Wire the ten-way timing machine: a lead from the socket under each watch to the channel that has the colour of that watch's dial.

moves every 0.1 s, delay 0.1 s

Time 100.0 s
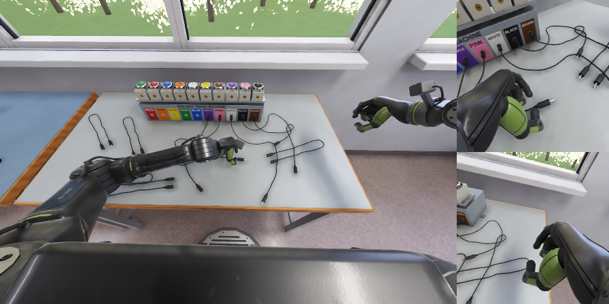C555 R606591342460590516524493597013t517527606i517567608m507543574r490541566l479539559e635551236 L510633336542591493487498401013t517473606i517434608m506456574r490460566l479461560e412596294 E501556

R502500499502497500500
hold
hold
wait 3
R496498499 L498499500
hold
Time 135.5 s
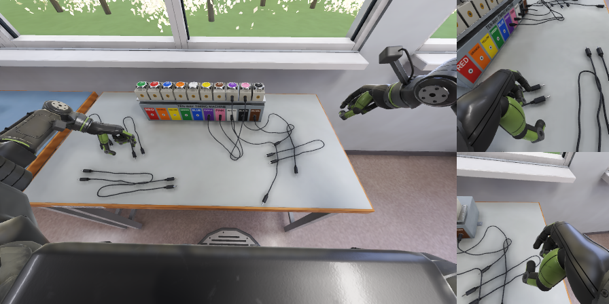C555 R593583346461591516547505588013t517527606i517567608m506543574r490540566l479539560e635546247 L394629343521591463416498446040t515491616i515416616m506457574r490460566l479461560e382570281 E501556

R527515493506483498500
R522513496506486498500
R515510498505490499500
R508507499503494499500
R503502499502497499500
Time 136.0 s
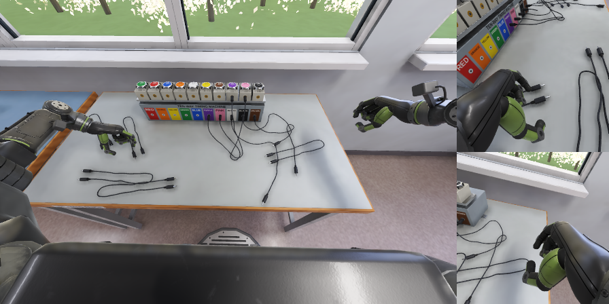C555 R607591343460590516522493597013t517527606i517567608m506543574r490540566l479539560e635551236 L394629343521591463416498446040t515491616i515416616m506457574r490460566l479461560e382570281 E501556

hold
R500499499
R500499499
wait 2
R499499499 L499499499
L498499499
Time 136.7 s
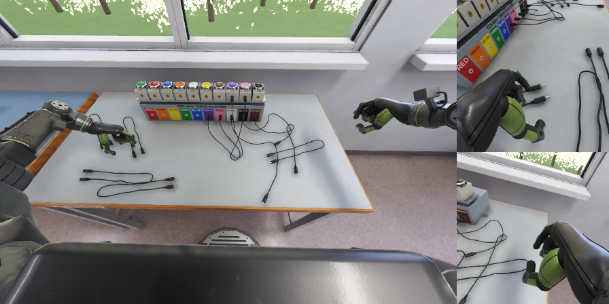C555 R608592343460590516519491598013t517527606i517567608m506543574r490540566l479539560e636551236 L394629343521591463416498446040t515491616i515416616m506457574r490460566l479461560e382570281 E501556

hold
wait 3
L501500499
L501501497500501500500
L501503496
L501503496500502500500
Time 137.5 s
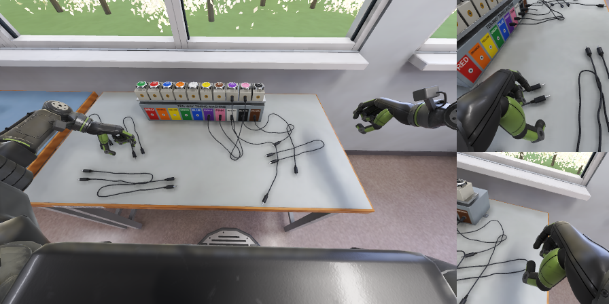C555 R607592343460590516519491598013t517527606i517567608m506543574r490540566l479539560e636551236 L393630343521591463416498446040t515491616i515416616m506457574r490460566l479461560e382570281 E501556

L501503496
L501503496501502499500
L501503497
L501504498
L500504498
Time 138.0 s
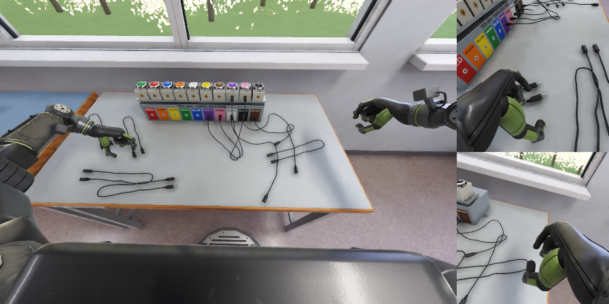C555 R607592343460590516519491598013t517527606i517567608m506543574r490540566l479539560e636551236 L394632341521591463414499449040t515491616i515416616m506457574r490460566l479461560e382571281 E501556

L500504499
L500504499
L500505499
L500505499
L500504499
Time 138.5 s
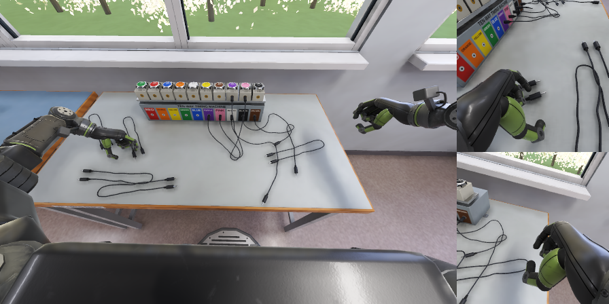C555 R607592343460590516519491598013t517527606i517567608m506543574r490540566l479539560e636551236 L394635341521591463414499449040t515491616i515416616m506457574r490460566l479461560e383572281 E501556

L500504499
L500504499
L500504499e502499504
L500503499
L500502500
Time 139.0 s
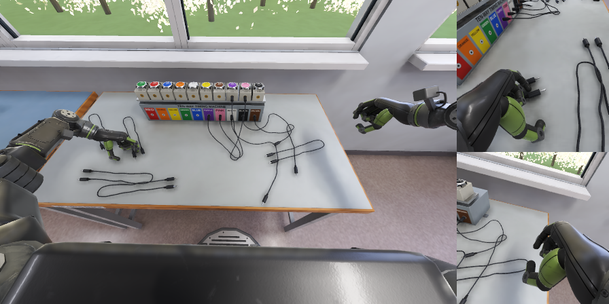C555 R607592343460590516519491598013t517527606i517567608m506544574r490540566l479539560e636551236 L394638341521591463414499449040t515491616i515416616m506457574r490460566l479461560e384573282 E501556

L500503499t501490491i502512491
L500499499t501487490
Li501510493
L500498500t501493496i501508498
Lt501490499i501512500
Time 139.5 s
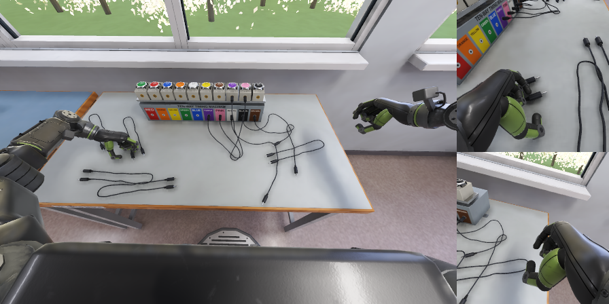C555 R607592343460590516519491598013t517527606i517567608m506543574r490540566l479539560e636551236 L394638341521591463414499449023t517480607i517427608m506457574r490460566l479461560e384573282 E501556

Li501512500
Li500505500
L500500499t500494500i500505500
L501502499t500495500i500503500
L501503498t500502500i501504499
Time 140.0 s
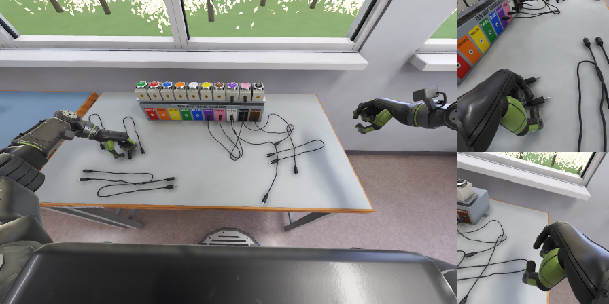C555 R607592343460590516519491598013t517527606i517567608m506543574r490540566l479539560e636551236 L394638341521591463414499449007t517469606i518438608m506457574r490460566l479461560e385573283 E501556

L501502498t501496497i502510495m500499498r500500498l500499498
L501501499t500502500i500501500m500499501r499500500l500499500
L502500500t500497501r500500501
L502500500t500496499i500503499m500500501r500500501l501500500
L502500500t501489495i502510494m500500497r500500497l500500497
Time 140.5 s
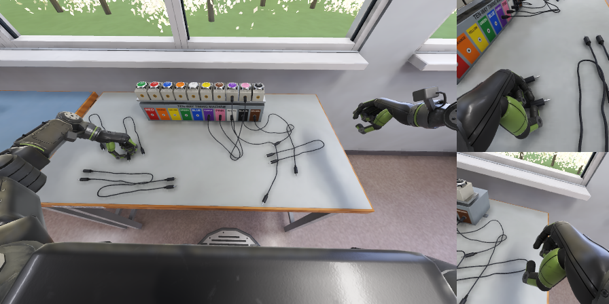C555 R607592343460590516519491598013t517527606i517567608m506543574r490540566l479539560e636551236 L395640341521591463414499449003t518468606i519443608m506456574r490460565l479461559e385574283 E501556

L502500500t501487493i503514492r500500497
L502500500t501490495i502511494m500500497r500500497l500500497
L502500501t501492496i502509495m500500497r500500497l501499498
L502500501t500494497i501507497m500500497l501499498
L502500500t500491495i502510494m500500497r500500497l500499498
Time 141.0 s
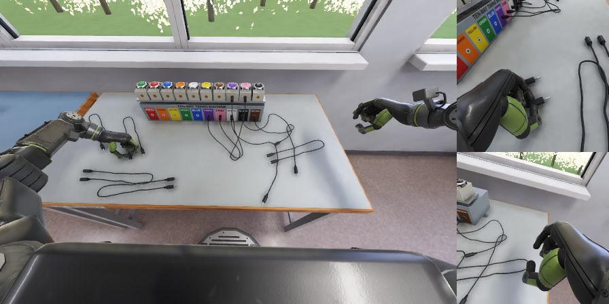C555 R607592343460590516519491598013t517527606i517567608m506543574r490540566l479539560e636551236 L396640342521591463414499449001t518466606i519444608m506456570r490460562l479460556e385574283 E501556

Lt501485492i503515491m500500497r500500497l500500498
Lt501484491i503516490m500500497l500500498
Li504517490m500500497r500499498l500499498
Lm500500497r500499498l500499498
Lt501483491m500499498
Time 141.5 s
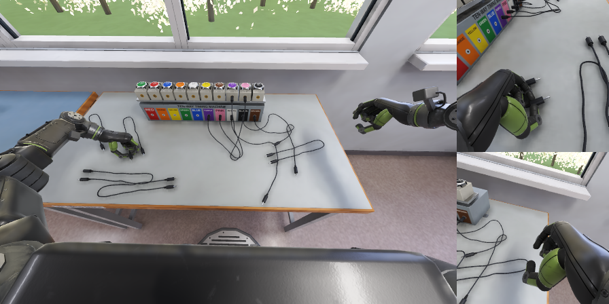C555 R607592343460590516519491598013t517527606i517567608m506543574r490540566l479539560e635551236 L396640342521591463414499449001t518466606i519444608m506456565r490460558l479459553e385574283 E501556

hold
Li504516489r499499499
hold
hold
L500493499r500498499
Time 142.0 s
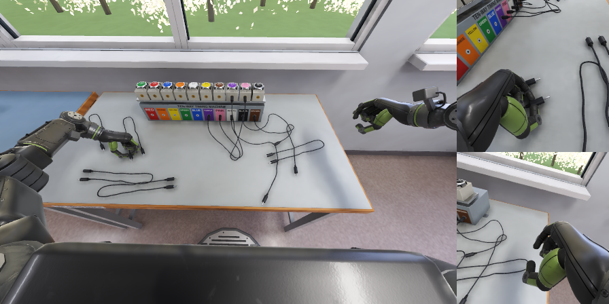C555 R607592343460590516519491598013t517527606i517567608m506543574r490540566l479539560e635551236 L396640342521591463414499449001t518466606i519444608m506455563r490458556l478459551e385574283 E501556

L500486499
L502479500500497501500
L505477501499494501500
L509478503499490502500
L512483505499486502500
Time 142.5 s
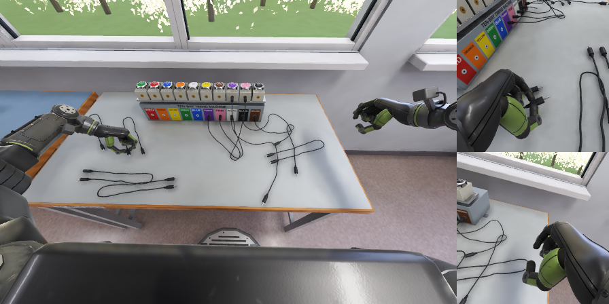C555 R607592343460590516519491598013t517527606i517567608m506543574r490540566l479539560e636551236 L398632343522591464417497444001t518466606i518444608m506455563r490457556l478459551e382571280 E501556

L515488506498483503500
L517492507498481503500
L517495507498481503500
L517496507497481502500
L517496507497481502500e495491493
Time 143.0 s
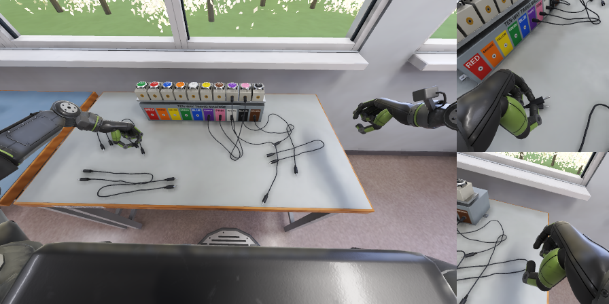C555 R607592343460590516519491598013t517527606i517567608m506543574r490540566l479539560e636551236 L406627347528591468440490421001t518466606i518444608m506455563r490457556l478459551e376567272 E501556

L517496507497480503500
L517496507497480502500
L517496507497481502500
L516497507497481502500
L517497507497480501500
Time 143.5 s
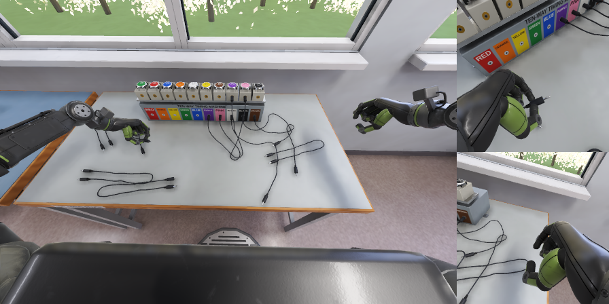C555 R607592343460590516519491598013t517527606i517567608m506543574r490540566l479539560e636551236 L416625352534590474472483406001t518466606i518444608m506455563r490457556l478459551e374563269 E501556

L517497507496480501500
L517497507496481501500
L517498507497481501500
L517499507497480501500
L518498507496480500500
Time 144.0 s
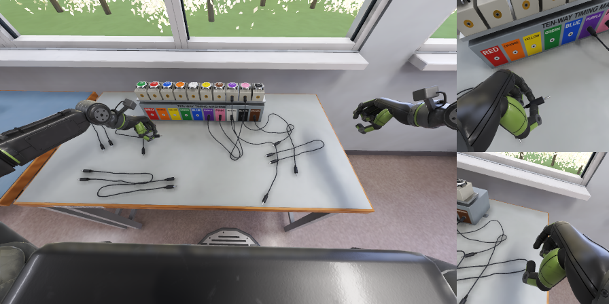C555 R607592343460590516519491598013t517527606i517567608m506543574r490540566l479539560e635551236 L425625356540590482507477403001t518466606i518444608m506455563r490457556l478459551e375562272 E501556

L518498507496480499500t501484491i504517488
L517499507496480499500
L517500507496481500500e510501517
L517500507496481499500e511500518
L517500507497480499500
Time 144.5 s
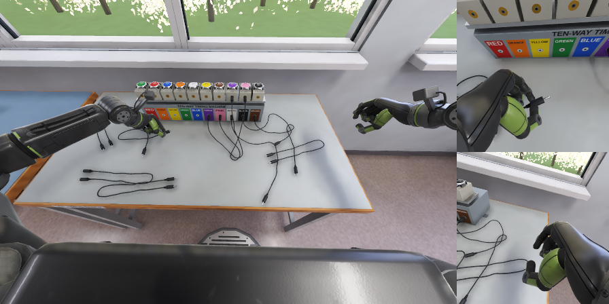C555 R607592343460590516519491598013t517527606i517567608m506543574r490540566l479539560e635551236 L435625361546588491540470413001t518466606i519444608m506455563r490457556l478459551e379563279 E501556

L517500507497480499500
L517500507497481498500
L517501507497481498500
L518502506497480498500
L518501507497480498500
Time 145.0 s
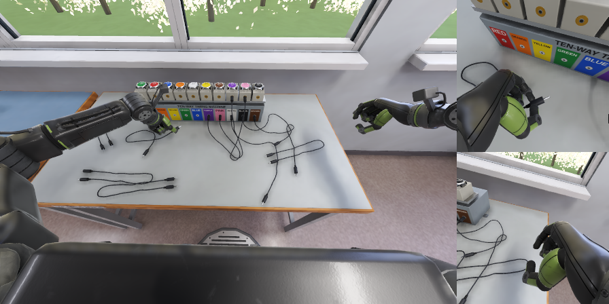C555 R607592343460590516519491598013t517527606i517567608m506543574r490540566l479539560e635551236 L445625365550586503567464435001t518466606i519444608m506455563r490457556l478459551e386565288 E501556

L517502507497481497500
L517502507498481497500
L518503506498481497500
L518503506498481497500e521504517
L517503507498481497500
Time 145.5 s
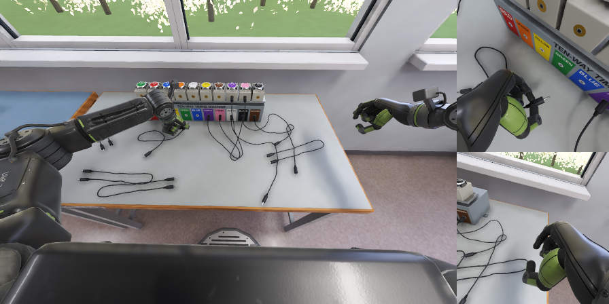C555 R607592343460590516519491598013t517527606i517567608m506543574r490540566l479539560e635551236 L455627370551584517583457464001t518466606i519444608m506455563r490457556l478459551e396569297 E501556

L517503507499481497500
L517504508499481497500
L515505510500484497500
L511505511500488497500
L506504509500493498500
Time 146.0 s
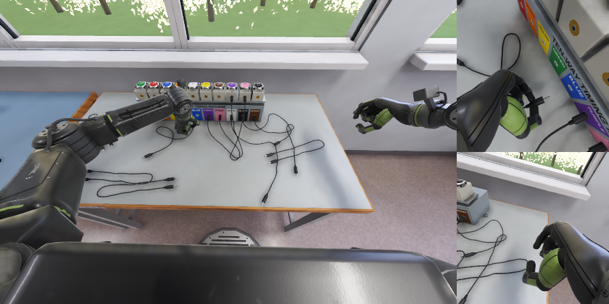C555 R607592343460590516519491598013t517527606i517567608m506543574r490540566l479539560e635551236 L464629375548582531587451493001t518466606i519444608m506455563r490457556l478459551e407572304 E501556

L503503507500496499500
L500501504
hold
hold
hold
hold
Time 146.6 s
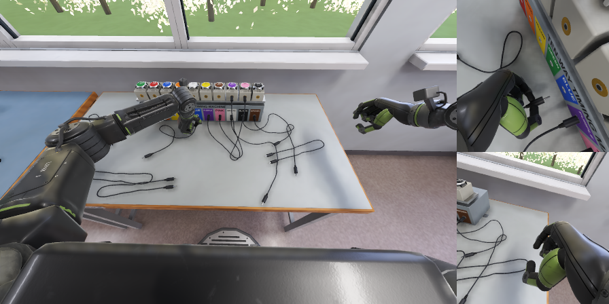C555 R607592343460590516519491598013t517527606i517567608m506543574r490540566l479539560e635551236 L465631378547581534587450498001t518466606i519444608m506455563r490457556l478459551e412573306 E501556

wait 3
L498498502499500500500
L498498506
L498498510498500500500
L498498512497501500500
L498498511
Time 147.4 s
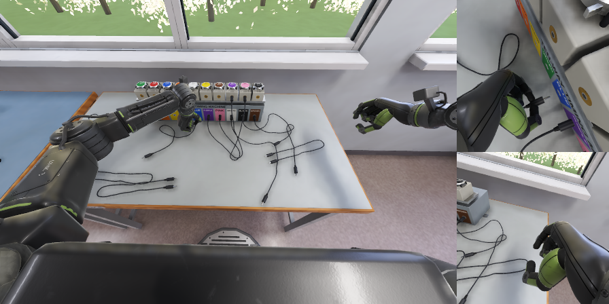C555 R607592343460590516519491598013t517527606i517567608m506543574r490540566l479539560e635551236 L464630382547582531587450499001t518466606i519444608m506455563r490457556l478459551e414573307 E501556

L498498509
L499498507
L499498506
L499499504
L499499503i504517487
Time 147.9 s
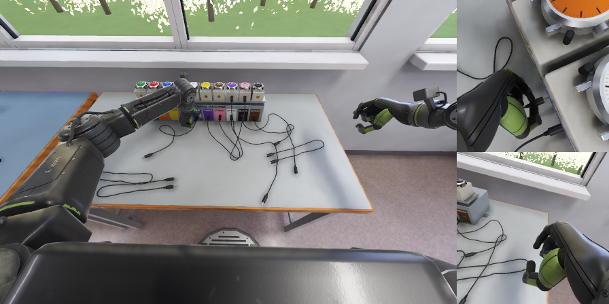C555 R607592343460590516519491598013t517527606i517567608m506543574r490540566l479539560e635551236 L464630386548583530587450499001t518466606i519444609m506455563r490457556l478459551e418572309 E501556

hold
hold
hold
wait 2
L499499503500499500500t503477486i506523480
L500499505499497500500t503475484i506524478
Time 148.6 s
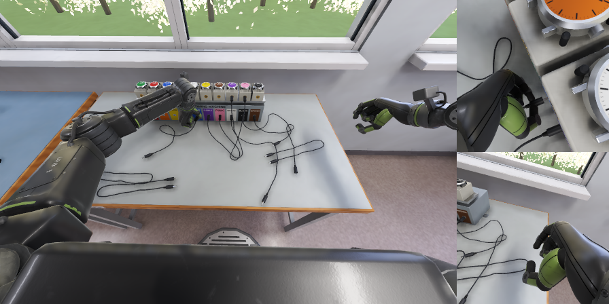C555 R607592343460590516519491598013t517527606i517567608m506543574r490540566l479539560e635551236 L464630387548583530587451499001t517466606i519444608m506455563r490457556l478459551e419572310 E501556

L500498506498496500500t504474483i506526477
L500499505498496500500
L500498506498496500500
L500499506498496499500
L500498506499497499500
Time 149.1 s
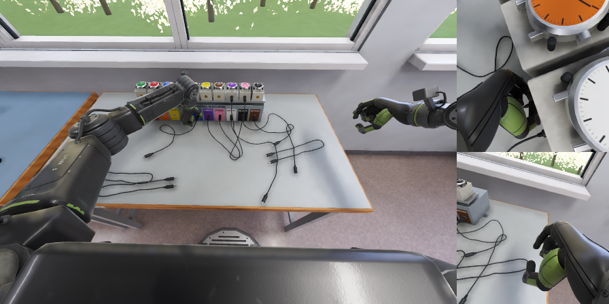C555 R607592343460590516519491598013t517527606i517567608m506543574r490540566l479539560e635551237 L465630389545584530587451506000t515465606i519444609m506455563r490457556l478459551e423572312 E501556

L499498506500498500500
hold
hold
L498498506
hold
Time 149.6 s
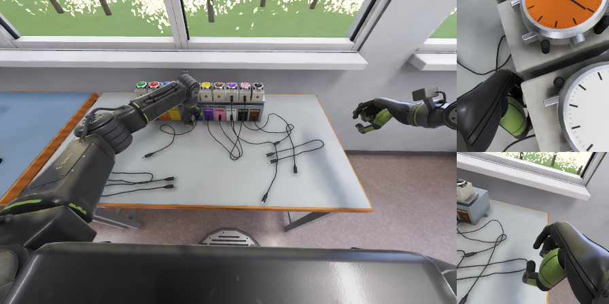C555 R607592343460590516519491598013t517527606i517567608m506543574r490540566l479539560e635551237 L465631390545584530587451509000t515464606i519444609m506455563r490457556l478459551e425572313 E501556

hold
Lt508475484i507526476
hold
L499498505
hold
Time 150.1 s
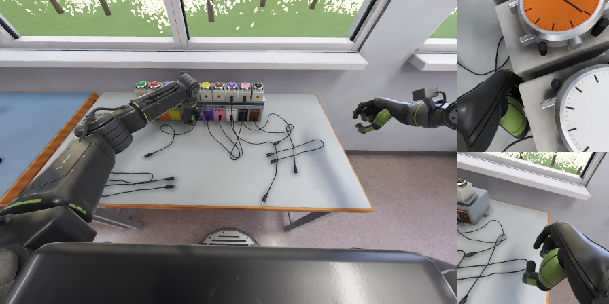C555 R607592343460590516519491598013t517527606i517567608m506543574r490540566l479539560e635551237 L465630390545584530587451509000t514464606i518444609m506455563r490457556l478459551e425571313 E501556

hold
hold
hold
L499498503
hold
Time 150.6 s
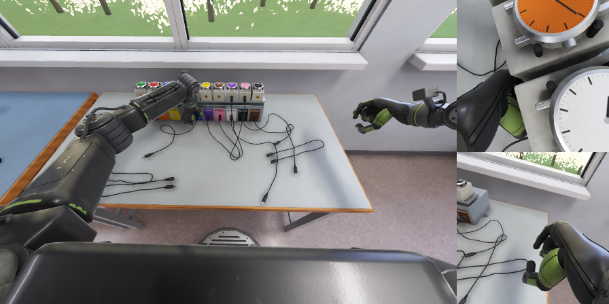C555 R607592343460590516519491598013t517527606i517567608m506543574r490540566l479539560e635551237 L465631390545584530587451509000t514464606i518444609m506455563r490457556l478459551e426571313 E501556

hold
L499498503500499500500
L500498504499497500500
L500498505498496500500
L500498506498496499500
L500498506498496499500t509475485
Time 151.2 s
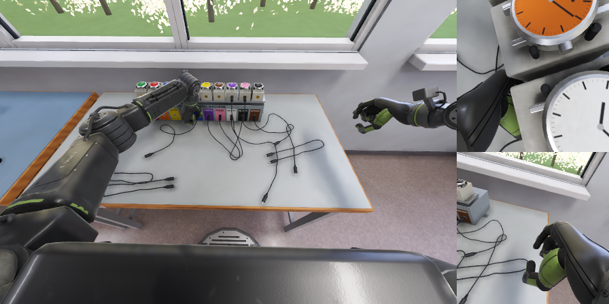C555 R607592343460590516519491598013t517527606i517567608m506543574r490540566l479539560e635551237 L465631391544585529586451513000t514464606i518443609m506455563r490457556l478459551e428571314 E501556

L501499507498495500500
L501499507499496500500
L500498506500498500500t507475482i506526479
hold
L500499507
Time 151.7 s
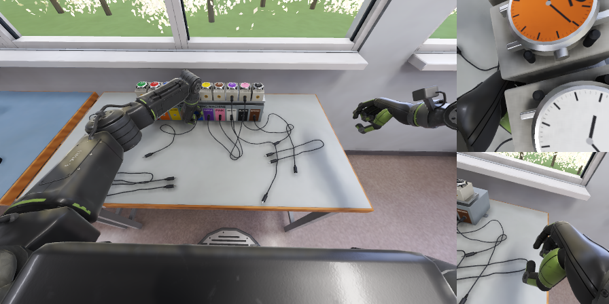C555 R607592343460590516519491598013t517527606i517567608m506543574r490540566l479539560e635551237 L465631391542586529585451519000t513463606i518443609m506455563r490457556l478459551e431571315 E501556

hold
hold
hold
hold
L500499507500499500500
L500499508499498500500
